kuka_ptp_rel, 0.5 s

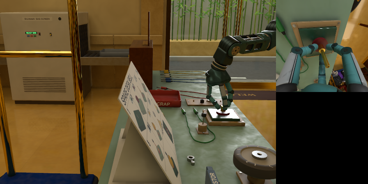R joints 23 45 43 -21 -75 -120, 565 -205 942, -5 27 -96, -17 95 28, 28, tips 0 -22 153, 19 11 152, -19 11 153. Torso joints 813. Base. Camera 1565 260 1323, -69 -66 -29, -69 73 0

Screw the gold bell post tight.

PTP_REL {A1 0.16, A2 0.16, A3 -0.28, A4 10.95, A5 8.60, A6 -34.16}
GRIP(28.0)
